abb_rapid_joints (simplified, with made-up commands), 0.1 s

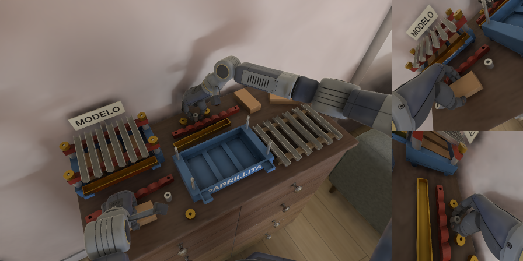R joints 14 61 -63 46 69 -54 -30, 655 -51 924, 0 0 -100, 65 76 0, 14, tips 15 30 125, 24 57 126, 6 61 126, -10 41 66, -21 39 60. L joints 95 44 -99 112 39 -63 8, 430 287 930, 0 0 -100, -99 17 0, 45, tips 15 -17 124, 24 -77 125, 6 -78 125, -10 -40 64, -21 -39 57. Torso joints 666. Base. Camera 115 224 1588, 56 -28 -78, -53 -85 -7
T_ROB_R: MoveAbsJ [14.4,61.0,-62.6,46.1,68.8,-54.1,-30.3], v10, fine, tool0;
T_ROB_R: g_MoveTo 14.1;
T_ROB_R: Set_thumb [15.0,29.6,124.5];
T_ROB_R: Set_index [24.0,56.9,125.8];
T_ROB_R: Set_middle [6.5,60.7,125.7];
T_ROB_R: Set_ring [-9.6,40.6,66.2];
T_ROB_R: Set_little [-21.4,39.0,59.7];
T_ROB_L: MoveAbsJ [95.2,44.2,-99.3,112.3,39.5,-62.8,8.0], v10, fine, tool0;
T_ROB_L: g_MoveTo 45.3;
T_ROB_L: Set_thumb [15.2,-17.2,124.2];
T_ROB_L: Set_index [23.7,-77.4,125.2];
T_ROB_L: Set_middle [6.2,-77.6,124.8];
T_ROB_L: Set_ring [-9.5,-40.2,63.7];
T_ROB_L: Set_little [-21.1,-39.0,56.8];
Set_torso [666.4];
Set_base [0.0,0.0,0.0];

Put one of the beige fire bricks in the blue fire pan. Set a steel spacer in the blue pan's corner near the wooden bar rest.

T_ROB_R: g_MoveTo 0.0;
T_ROB_R: Set_thumb [16.0,42.6,121.5];
T_ROB_R: Set_index [22.9,55.6,124.7];
T_ROB_R: Set_middle [6.5,54.1,123.8];
T_ROB_R: Set_ring [-9.6,40.6,63.2];
T_ROB_R: Set_little [-20.4,39.0,56.7];
T_ROB_L: g_MoveTo 30.2;
T_ROB_L: Set_thumb [17.1,-38.7,119.3];
T_ROB_L: Set_index [22.6,-65.5,123.4];
T_ROB_L: Set_middle [6.2,-66.6,122.8];
T_ROB_L: Set_ring [-9.5,-40.2,60.7];
T_ROB_L: Set_little [-20.2,-39.3,55.1];
